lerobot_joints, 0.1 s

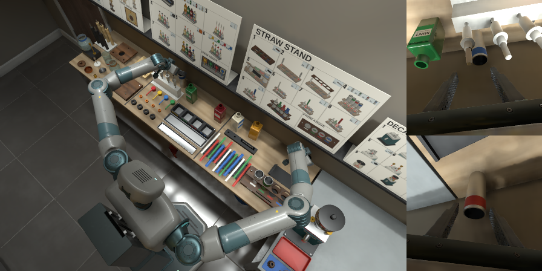R joints 100 29 -121 72 -109 56 -102, 863 -312 117, 51 -22 -83, 40 92 0, 70. L joints 92 72 -92 86 -104 57 -155, 724 604 192, 58 7 -81, -12 99 0, 74. Torso joints 664. Base. Camera 72 -335 1488, 30 34 -89, 73 -69 -2
{"right_j1.pos": 99.8, "right_j2.pos": 29.1, "right_j3.pos": -120.8, "right_j4.pos": 72.0, "right_j5.pos": -108.8, "right_j6.pos": 55.7, "right_j7.pos": -101.8, "right_grip.pos": 55, "left_j1.pos": 92.1, "left_j2.pos": 71.9, "left_j3.pos": -92.0, "left_j4.pos": 86.2, "left_j5.pos": -104.1, "left_j6.pos": 56.6, "left_j7.pos": -154.5, "left_grip.pos": 58, "t1.pos": 664.3, "forward.pos": 0.0, "left.pos": 0.0, "turn_left.pos": 0.0}

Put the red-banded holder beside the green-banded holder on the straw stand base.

{"right_j1.pos": 99.8, "right_j2.pos": 29.1, "right_j3.pos": -120.8, "right_j4.pos": 71.9, "right_j5.pos": -108.7, "right_j6.pos": 55.7, "right_j7.pos": -102.0, "right_grip.pos": 23, "left_j1.pos": 92.1, "left_j2.pos": 71.9, "left_j3.pos": -92.0, "left_j4.pos": 86.2, "left_j5.pos": -104.1, "left_j6.pos": 56.6, "left_j7.pos": -154.5, "left_grip.pos": 58, "t1.pos": 664.3, "forward.pos": 0.0, "left.pos": 0.0, "turn_left.pos": 0.0}
